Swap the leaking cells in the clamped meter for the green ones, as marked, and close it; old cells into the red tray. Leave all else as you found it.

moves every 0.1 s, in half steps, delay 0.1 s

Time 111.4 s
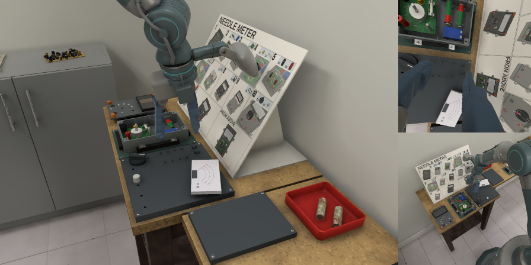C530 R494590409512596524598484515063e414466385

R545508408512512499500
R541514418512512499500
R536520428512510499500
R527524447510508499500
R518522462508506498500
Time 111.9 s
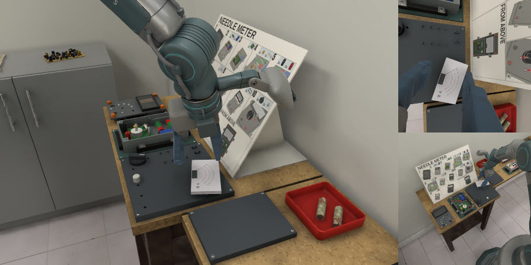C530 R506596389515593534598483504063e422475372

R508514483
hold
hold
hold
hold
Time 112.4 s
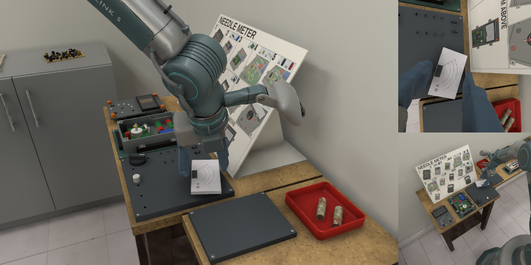C530 R507597387516592535598482502063e423476370

R498498499500502500500
R498500501
R496506501500500500500
R495514504
R496518501
R496516501
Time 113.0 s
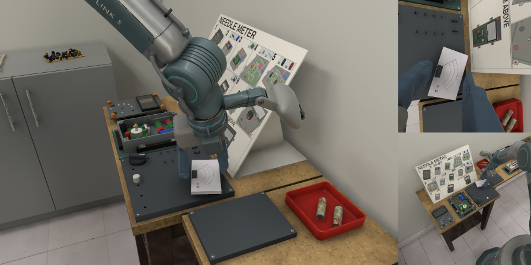C530 R506599387516592535598482502063e424478370

R498508501
R496504501
hold
hold
R496498501
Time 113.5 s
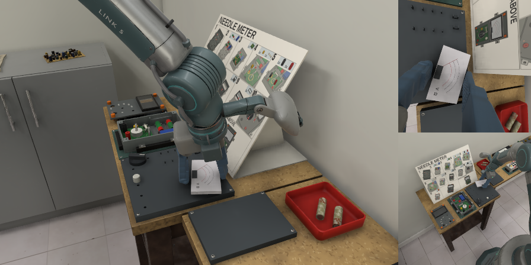C530 R506602387516592535598482502063e425479370

R496498501500500500491
hold
hold
hold
R498494499
R498492499
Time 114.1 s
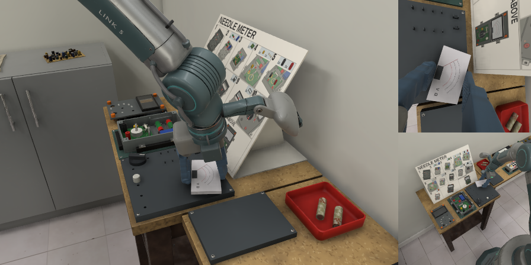C530 R506602387516592535598482502057e425479370

R498486501
R496482501
R496476501
R496470501
R498472501
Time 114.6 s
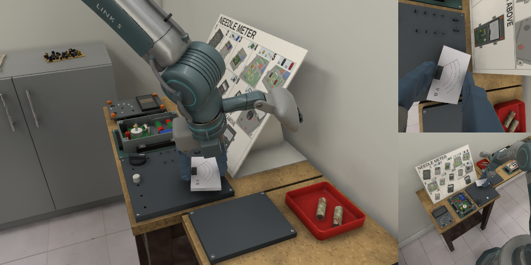C530 R506598387516592535598482502057e423476370

R498482501
hold
hold
R489490520500494500500
R477482544500488500500
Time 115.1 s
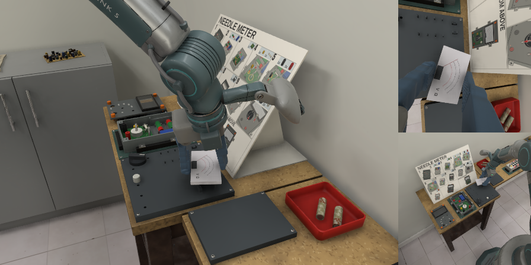C530 R505595390515592535598482504057e422475371

R466480570499484498500
R459482582500486500500
R456488593500486500500
R453490600500486500500
R450494603502484499500
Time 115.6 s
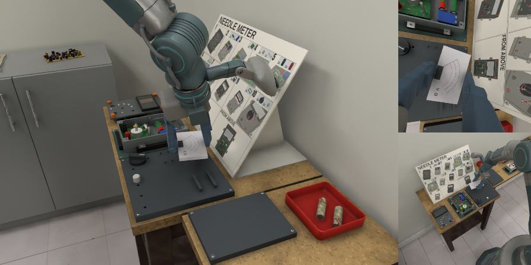C530 R495592412511593536597482517057e417469381

R450496603502484501500
R450500603502484501500
R452502603500486500500
R456506593500486500500
R462508579502486499500
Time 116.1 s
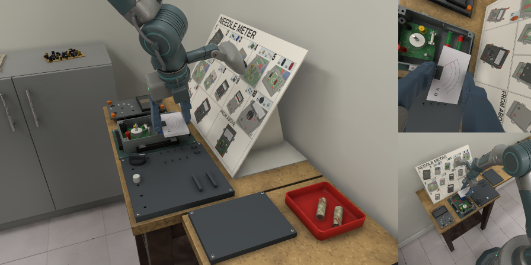C530 R483594436506593537594482529057e413467394

R469514561502488501500
R477514544502490499500
R486510525
R493502510
R496498501
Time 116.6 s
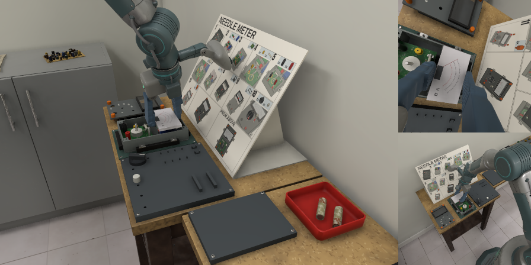C530 R479596444504592539592481535057e413469399

hold
hold
R498502501
R498508501498500501500
R498510501
R498508499
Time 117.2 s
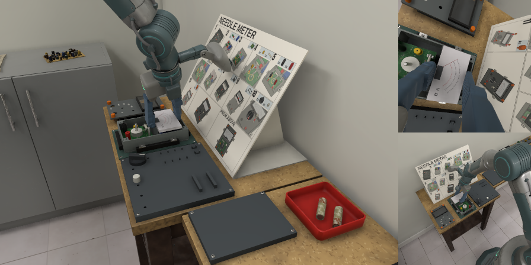C530 R479598444504592538592482535057e414470400

R498506499
R498508499
R498508501
R498508501
hold
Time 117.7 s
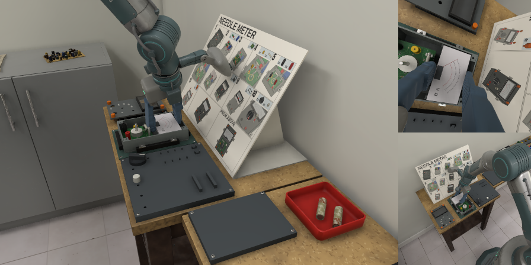C530 R479600444504592538592482535057e415471400

hold
R498500501500500500510
R498500501500500500505
hold
hold
hold
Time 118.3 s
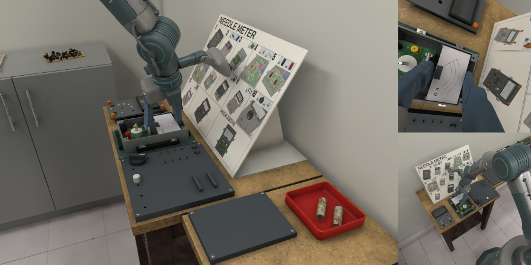C530 R479601444504592538592482535062e415471400

R498496501
R498490501
R498480501
R497474503
R490474517494502500500
R483482536485502498497
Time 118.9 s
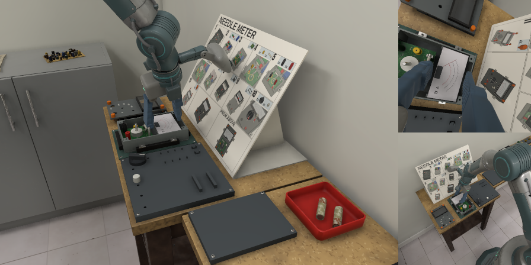C530 R479597445504593537592482534062e413469400

R474488557481502497500
R466490570481502497500
R464492579482502497500
R461496584482502497500
R460502586482502497500
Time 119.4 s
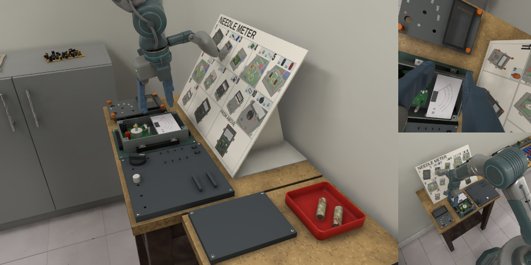C530 R471595462507597521592486536059e406468414

R459504584482502497500
R463508577482502497500
R470512564483502499500
R476516548485502498500
R483516534489502499500
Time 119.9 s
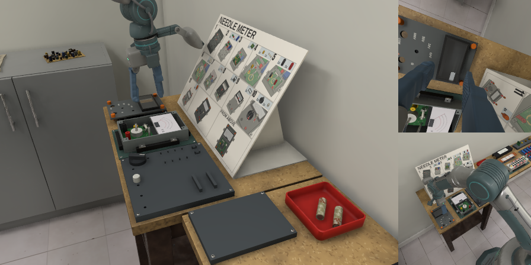C530 R463598480510599505593489536059e402473428

R490510517
hold
hold
hold
hold
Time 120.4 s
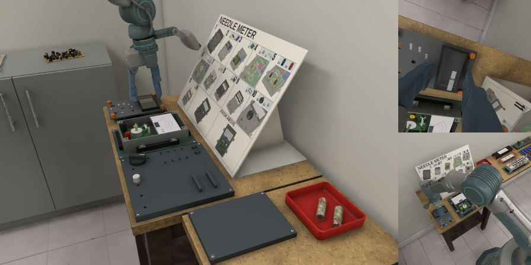C530 R462600482510599503593490536059e401475431

R495508497
R493518498500498500500
R493522498
R498514499
R497506497
R497500497
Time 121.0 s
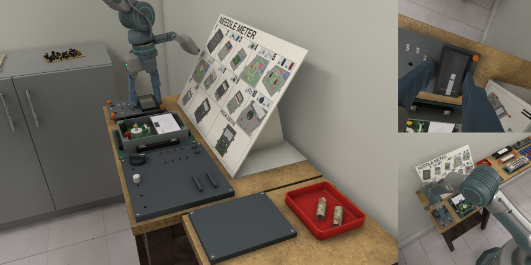C530 R461604482510599503592490537059e402477432

R497498497500500500490
hold
hold
hold
hold
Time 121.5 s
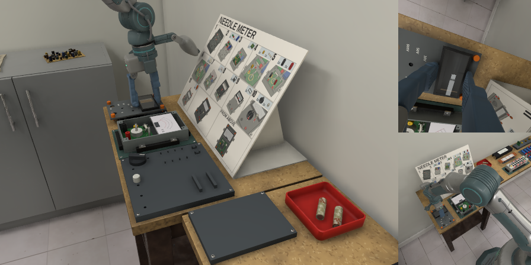C530 R461604482509600503593490537052e402477432

R498494499
R498492499
R498484499
R499476498
R499468498
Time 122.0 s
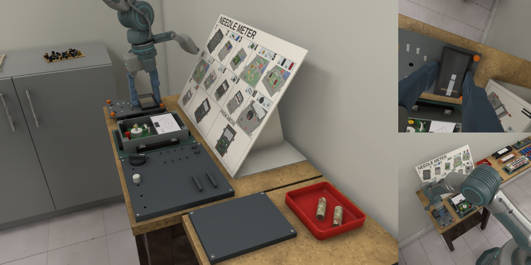C530 R461602482510599503592490537052e401475431

R499466498
R499476498
R499488498
hold
hold
hold
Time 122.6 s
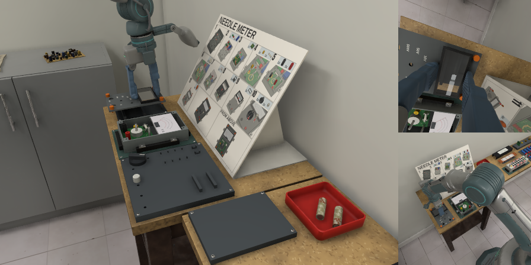C530 R461597482510599503592490537052e400473430

R507488479
R516478460
R527474434
R534480420500502500500
R540486408
R541490403
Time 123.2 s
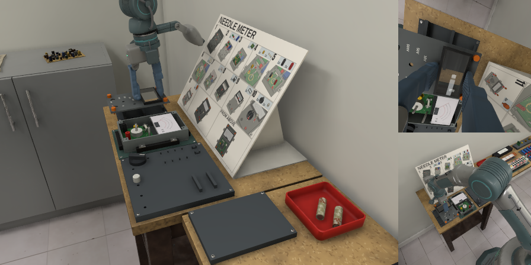C530 R467594469510599504593489536052e402468421

R539494404
R537498411498502501500
R531500427
R525504441
R515506458
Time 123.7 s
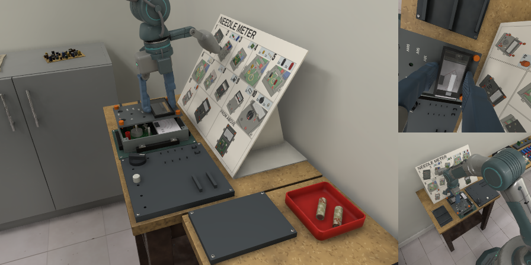C530 R477593448509600503593490535052e407467411

R509506473
R503502487
hold
R498496501
hold
hold
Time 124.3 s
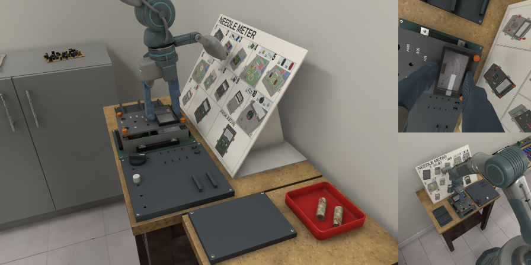C530 R479595443510600503593490535052e408468409

hold
R498502501
R498506501501500502500
R498506501
R498502501
R498500501
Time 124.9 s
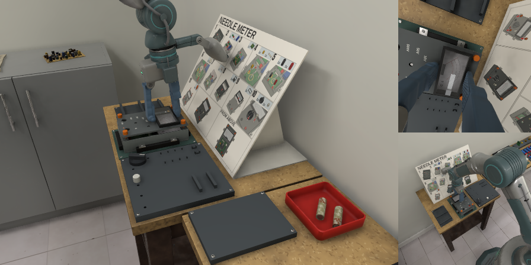C530 R479596443509600503593491535052e409469410

R498500499
R498500499
hold
R498498499
R498500499
R498502499
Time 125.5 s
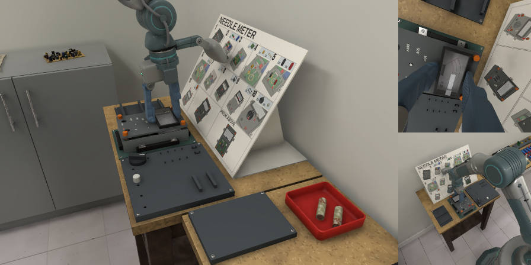C530 R479597443509600503593491535052e410469410

R498502501
hold
R498500501
hold
hold
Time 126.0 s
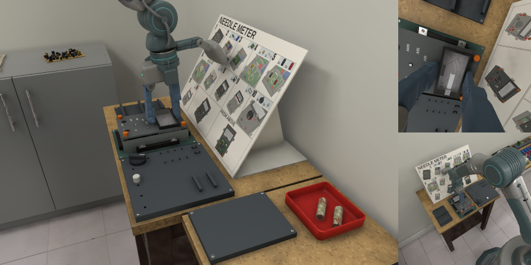C530 R479597443508600503593492536052e410470410

hold
R499494498501500496500
R499492498
R499492498
hold
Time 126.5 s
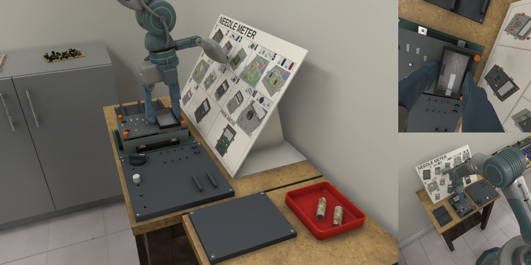C530 R479597443510599503593490535052e409469410

R498498499
R498500499
R498502499
R498502501
hold
hold
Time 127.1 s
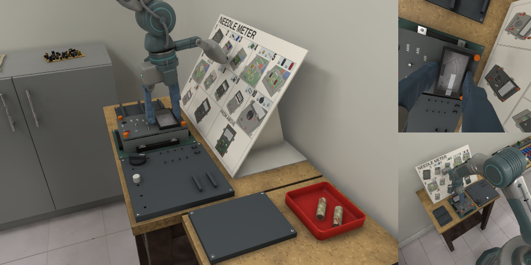C530 R479598443509600503593490535052e410469410

hold
R498500501
R498502501
R498502501
R498500501500500500510
R498500499500500500505
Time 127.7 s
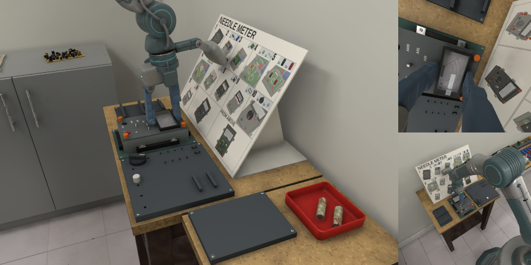C530 R479598443509600503593490536052e410470410

hold
hold
R498498501
hold
R498498501
R500492500
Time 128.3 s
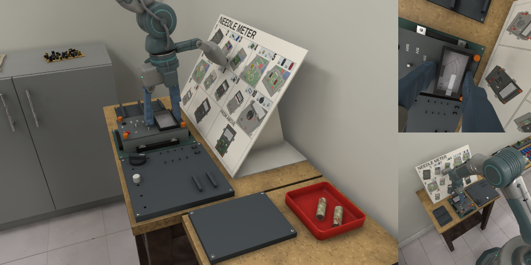C530 R479599443509600503593491536057e410470410

R501486502
R500478500
R499472498502502499500
R497474490513510496500
R495478483524518491461
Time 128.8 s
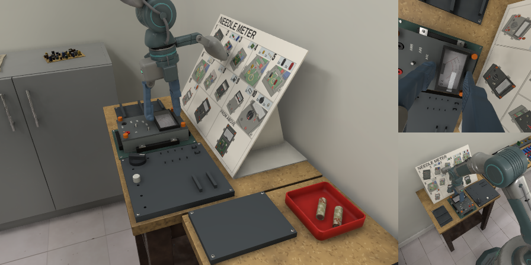C530 R479594443510599506594489533057e408467408

R491482469530524489500
R489482461530526489500
R489484455531526491500
R489486453531526491500
R489488453531524491500
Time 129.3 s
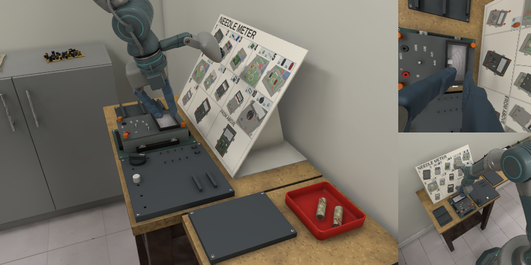C530 R477590434522593529597475507018e403459396

R489490453529524492500
R489492453529524492500
R488494456528522490500
R488496456528522490500
R489496453530524489500
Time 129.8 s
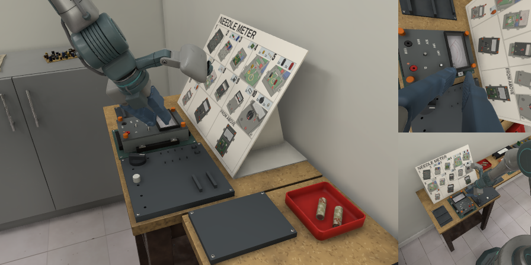C530 R475589421538580546592469477018e402456385

R488496451532526489500
R488498449532526489500
R488498451530526489500
R488500451530526489500
R486500452530526489500
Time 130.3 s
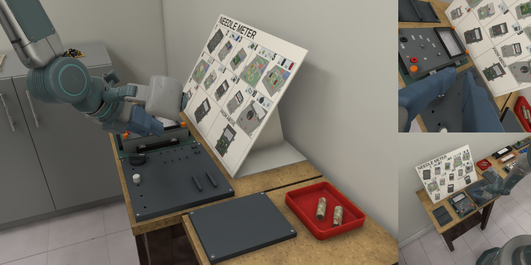C530 R473589410555563555582471451018e406458375

R486502450530526489500
R488504451530524489500
R486506452532524489500
R486510452533526491500
R486510452533526491500
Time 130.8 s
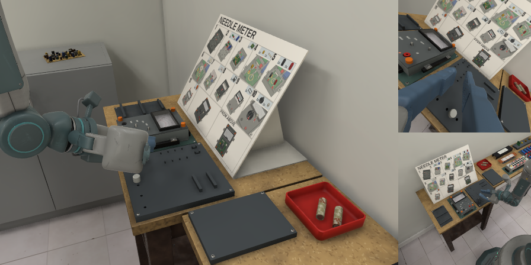C530 R470590397572543555566482427018e415468363

R486514458530524489500
R488516464530524489500
R490518474526522490500
R495516481523518492500
R495510489513512494500
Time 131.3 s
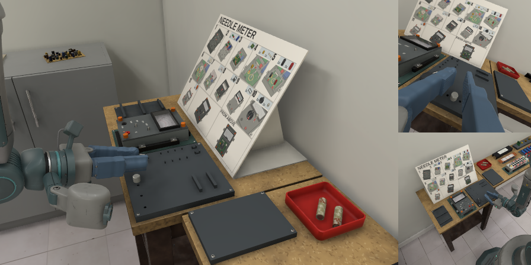C530 R468595388585525548550497413018e426485354

hold
R496498501
hold
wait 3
R498498501502500499500
R499498502
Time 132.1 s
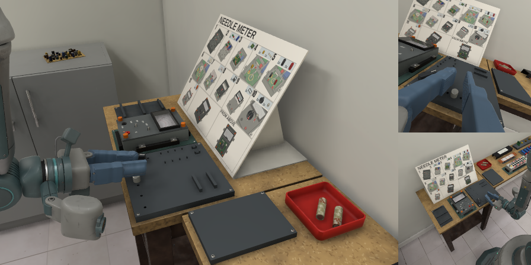C530 R468595388586523546547499412018e428488353

hold
hold
hold
R496508501
R497518503
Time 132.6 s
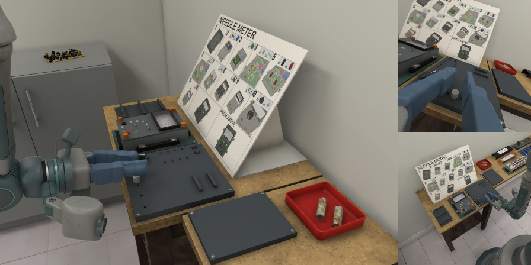C530 R468596388586522546547499412018e428489353

R497524503
R497520503
R496514501
R498508501
R498502501
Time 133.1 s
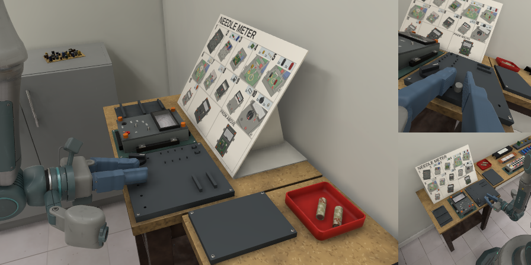C530 R468601388586522546547499412018e431495353

R497500503
R497498503498498501481
hold
R498496499500500500500
hold
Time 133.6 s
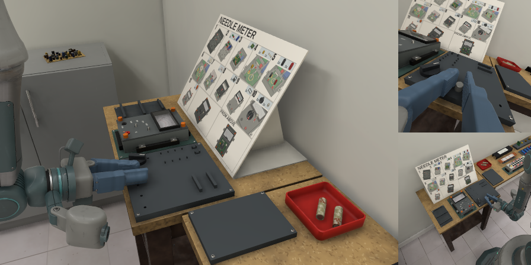C530 R468601388586523547548499412013e431494353

hold
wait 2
R498494501
R498490501
R496482501
R496478501
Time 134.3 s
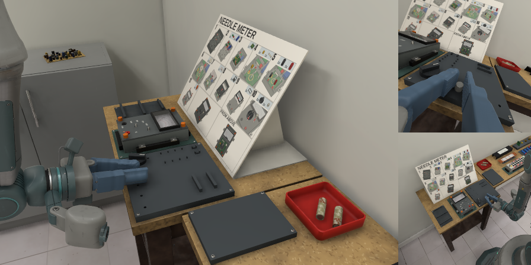C530 R468600388586523546548499412013e430493353

R496474501
R498472501
hold
R498490501
hold
